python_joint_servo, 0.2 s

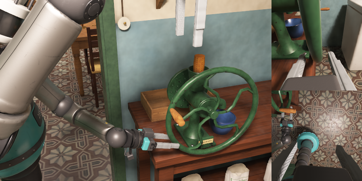R joints 143 6 -137 40 -30 111 -157, 441 -108 584, 0 0 -100, 0 -100 0, 80. L joints 19 30 -56 99 -37 -56 83, 510 116 107, 94 5 -33, 6 -100 1, 46. Torso joints 330. Camera 195 -621 743, 21 86 -46, 97 -25 -3
right.servo_j([2.494, 0.100, -2.385, 0.700, -0.531, 1.937, -2.742])
right.gripper.move(0.080)
left.servo_j([0.336, 0.528, -0.986, 1.729, -0.649, -0.979, 1.452])
left.gripper.move(0.046)
torso.move(0.330)

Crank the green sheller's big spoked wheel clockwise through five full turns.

right.servo_j([2.495, 0.101, -2.384, 0.701, -0.531, 1.937, -2.741])
left.servo_j([0.377, 0.435, -0.962, 1.480, -0.786, -0.825, 1.597])
left.gripper.move(0.036)
